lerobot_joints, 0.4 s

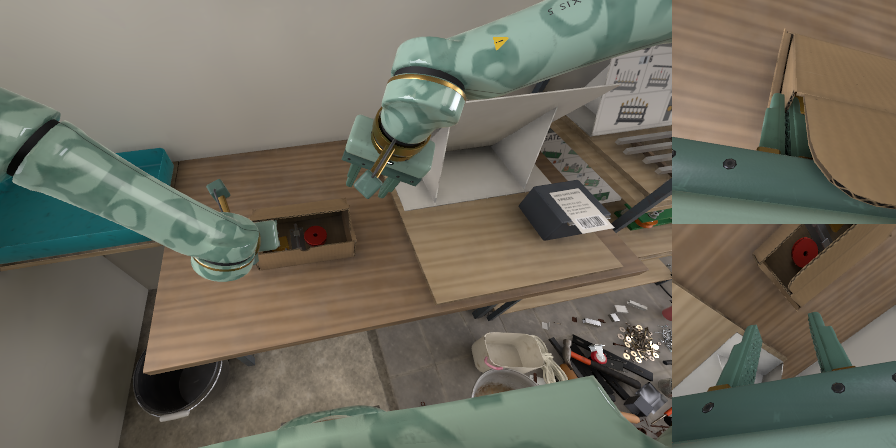R joints 125 33 -124 120 -112 63 94, 463 -113 237, 29 14 -95, 37 90 24, 46. L joints 111 11 -142 117 -164 70 115, 485 103 103, 61 1 -79, 2 -100 1, 2. Torso joints 321. Base. Head -9 54. Camera 144 -12 587, 58 -9 -81, -15 -99 0
{"right_j1.pos": 125.5, "right_j2.pos": 32.9, "right_j3.pos": -123.7, "right_j4.pos": 120.3, "right_j5.pos": -112.5, "right_j6.pos": 62.7, "right_j7.pos": 93.7, "right_grip.pos": 42, "left_j1.pos": 111.1, "left_j2.pos": 11.4, "left_j3.pos": -141.9, "left_j4.pos": 116.6, "left_j5.pos": -163.9, "left_j6.pos": 70.5, "left_j7.pos": 114.7, "left_grip.pos": 2, "t1.pos": 321.3, "forward.pos": 0.0, "left.pos": 0.0, "turn_left.pos": 0.0, "pan.pos": -8.7, "tilt.pos": 54.4}

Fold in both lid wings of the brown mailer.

{"right_j1.pos": 116.8, "right_j2.pos": 27.3, "right_j3.pos": -114.7, "right_j4.pos": 108.5, "right_j5.pos": -96.9, "right_j6.pos": 65.7, "right_j7.pos": 100.1, "right_grip.pos": 67, "left_j1.pos": 111.1, "left_j2.pos": 11.4, "left_j3.pos": -141.9, "left_j4.pos": 116.5, "left_j5.pos": -163.8, "left_j6.pos": 70.5, "left_j7.pos": 114.7, "left_grip.pos": 0, "t1.pos": 321.2, "forward.pos": 0.1, "left.pos": 0.0, "turn_left.pos": 0.0, "pan.pos": -8.7, "tilt.pos": 54.4}
